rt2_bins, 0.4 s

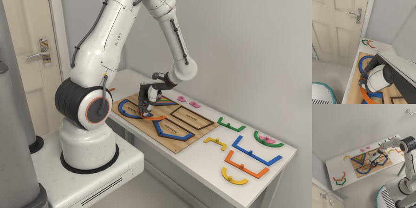R 435 179 70, -33 7 -94, 21 98 0, 0, tips 22 51 176, 23 79 178, 9 64 90, -15 61 80, -31 59 72. Base. Camera -235 -553 690, 62 60 -51, 71 -70 3

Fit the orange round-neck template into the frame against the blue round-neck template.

0 132 199 123 128 125 130 255 128 128 128 128 128 128 128 128 128 128 128 128 128 128 128 128 128 128
